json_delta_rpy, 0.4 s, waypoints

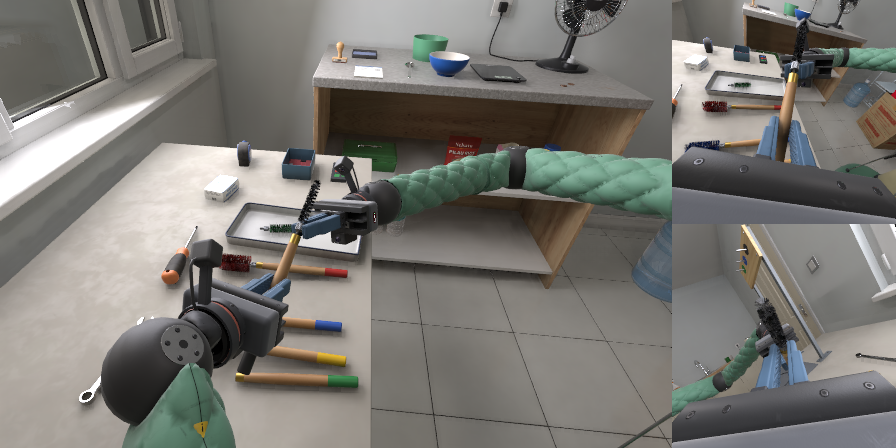R 801 -121 238, 46 86 23, 87 -38 -32, 11. L 821 -36 199, -17 -91 -37, -98 18 0, 16. Camera 680 308 577, 14 -79 -59, -98 -20 4

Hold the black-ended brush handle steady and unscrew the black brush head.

{"right": {"position": {"x": 7.4, "y": -2.0, "z": -2.3}, "rotation": {"roll": -16.2, "pitch": -33.1, "yaw": 30.4}, "grip": 0.00}, "left": {"position": {"x": -0.2, "y": 0.7, "z": 0.2}, "rotation": {"roll": -0.4, "pitch": 0.0, "yaw": -0.5}, "grip": 0.00}}
